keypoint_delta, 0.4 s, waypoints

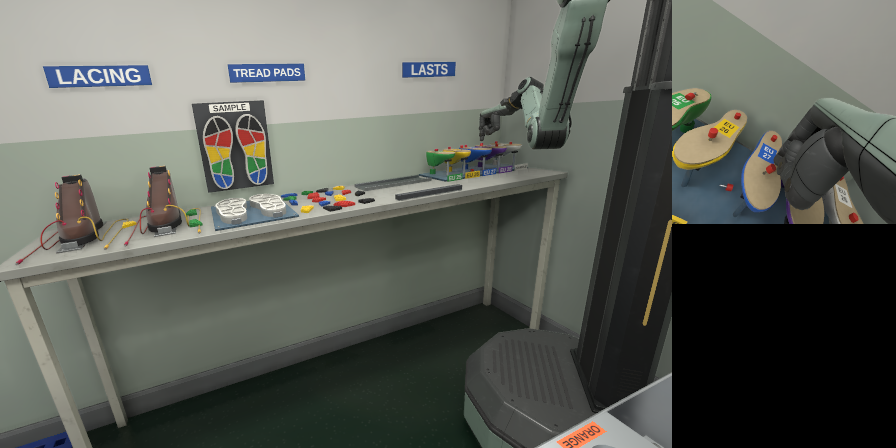R 651 133 1538, -19 96 21, -35 -27 90, 0, tips 27 53 97, 23 57 149, 8 52 90, -13 49 80. Base. Camera 1111, -2 31 95, 100 7 0

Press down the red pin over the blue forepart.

R501514499t500501500i500500500m500500500r500500500 B500500500
